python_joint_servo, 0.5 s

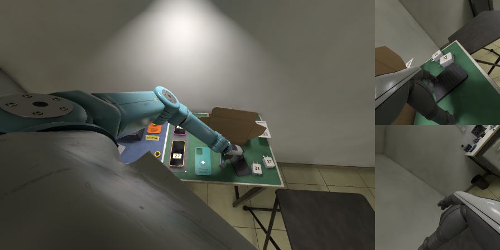R joints -13 32 -12 18 23 86 126, 202 -508 103, 81 57 11, 58 -81 -11, 96, tips 15 -12 123, 21 106 124, 4 106 125. L joints 58 22 -111 67 18 -21 70, 472 98 23, 1 -1 -100, -85 53 -1, 83, tips 15 2 125, 21 -96 125, 4 -95 125. Torso joints 479. Base. Head 42 52. Camera 80 50 728, 46 41 -79, 67 -74 0
right.servo_j([-0.235, 0.565, -0.218, 0.315, 0.393, 1.506, 2.196])
right.gripper.move(0.096)
right.move_thumb(0.015, -0.012, 0.123)
right.move_index(0.021, 0.106, 0.124)
right.move_middle(0.004, 0.106, 0.125)
left.servo_j([1.007, 0.383, -1.943, 1.165, 0.316, -0.368, 1.224])
left.gripper.move(0.083)
left.move_thumb(0.015, 0.002, 0.125)
left.move_index(0.021, -0.096, 0.125)
left.move_middle(0.004, -0.095, 0.125)
torso.move(0.479)
base.move(0.000, 0.000, 0.000)
head.move(0.732, 0.909)

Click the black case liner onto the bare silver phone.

right.servo_j([-0.248, 0.567, -0.206, 0.338, 0.388, 1.495, 2.193])
left.servo_j([1.041, 0.286, -1.998, 1.042, 0.421, -0.323, 1.199])
left.gripper.move(0.084)
left.move_middle(0.004, -0.096, 0.125)
